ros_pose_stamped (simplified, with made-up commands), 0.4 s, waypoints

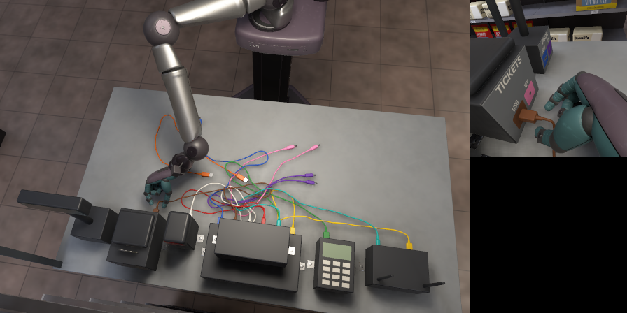R 675 -281 840, 70 -3 -71, -4 -100 0, 15, tips 15 25 125, 15 68 125, 7 44 73, -10 40 65, -22 39 59. Base. Camera 942 98 1950, -38 -13 -91, -17 98 -7
pose: {position: {x: 0.6746, y: -0.2813, z: 0.8403}, orientation: {x: 0.924, y: -0.017, z: 0.381, w: 0.008}}
gripper: {position: 0.0154}
thumb: {thumb_x: 0.0147, thumb_y: 0.0255, thumb_z: 0.1247}
index: {index_x: 0.0149, index_y: 0.0681, index_z: 0.1252}
middle: {middle_x: 0.0067, middle_y: 0.0436, middle_z: 0.0732}
ring: {ring_x: -0.0100, ring_y: 0.0405, ring_z: 0.0648}
little: {little_x: -0.0217, little_y: 0.0392, little_z: 0.0586}
base: {forward: 0.0000, left: 0.0000, turn_left: 0.000}

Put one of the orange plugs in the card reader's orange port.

pose: {position: {x: 0.6204, y: -0.2424, z: 0.8723}, orientation: {x: 0.920, y: 0.094, z: 0.379, w: -0.034}}
gripper: {position: 0.0151}
thumb: {thumb_x: 0.0147, thumb_y: 0.0253, thumb_z: 0.1248}
index: {index_x: 0.0145, index_y: 0.0677, index_z: 0.1251}
middle: {middle_x: 0.0066, middle_y: 0.0438, middle_z: 0.0737}
ring: {ring_x: -0.0100, ring_y: 0.0405, ring_z: 0.0661}
little: {little_x: -0.0216, little_y: 0.0393, little_z: 0.0596}
